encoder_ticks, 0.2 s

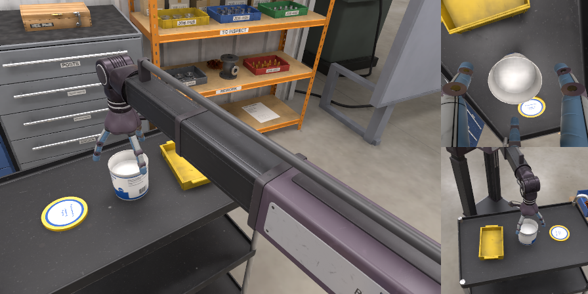R joints 31 171 169 0 -90 -121, 716 -407 984, 0 0 -100, 0 100 0, 142, tips 0 -83 147, 70 41 148, -70 41 148. Torso joints 751. Camera 302 198 1561, 19 -77 -61, -95 -29 7
2406,171,169,2048,1025,667,142,0,-83,147,70,41,148,-70,41,148,751

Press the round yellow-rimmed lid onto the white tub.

2403,172,169,2048,1025,670,142,0,-78,147,68,39,147,-68,39,147,751
